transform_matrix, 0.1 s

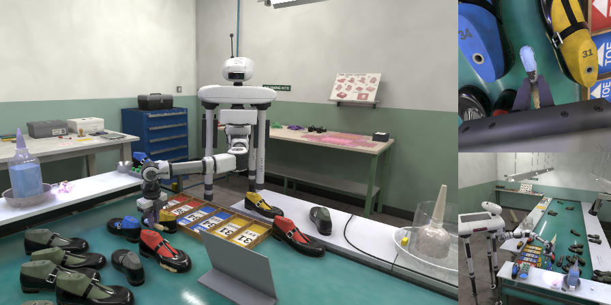R 704 -383 766, -6 1 -100, -71 70 5, 14. Base. Camera 1774 -180 1326, -97 8 -24, 8 100 2
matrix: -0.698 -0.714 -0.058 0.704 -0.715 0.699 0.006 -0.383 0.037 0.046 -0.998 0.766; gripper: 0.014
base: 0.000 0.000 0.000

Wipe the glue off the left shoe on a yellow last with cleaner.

matrix: -0.758 -0.650 -0.053 0.687 -0.652 0.755 0.066 -0.368 -0.003 0.084 -0.996 0.735; gripper: 0.000
